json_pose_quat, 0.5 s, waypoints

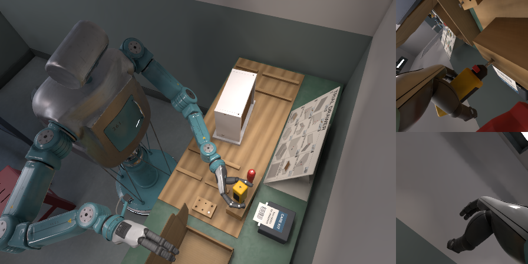R 618 -357 462, 87 0 -50, 50 1 87, 66, tips 15 6 124, 21 87 125, 4 87 125. L 712 -56 183, 100 5 1, -5 100 0, 69, tips 15 -5 125, 21 -89 125, 4 -89 125. Base. Camera 795 -371 1172, -32 42 -85, 88 46 -11
{"right": {"position": [0.618, -0.357, 0.462], "rotation": [0.353, 0.610, 0.615, 0.354], "gripper": 0.066, "thumb": [0.015, 0.006, 0.124], "index": [0.021, 0.087, 0.125], "middle": [0.004, 0.087, 0.125]}, "left": {"position": [0.712, -0.056, 0.183], "rotation": [0.709, -0.018, 0.705, 0.017], "gripper": 0.069, "thumb": [0.015, -0.005, 0.125], "index": [0.021, -0.089, 0.125], "middle": [0.004, -0.089, 0.125]}, "base": [0.000, 0.000, 0.000]}

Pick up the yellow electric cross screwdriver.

{"left": {"position": [0.734, -0.055, 0.182], "rotation": [0.708, -0.017, 0.706, 0.017], "gripper": 0.070}}
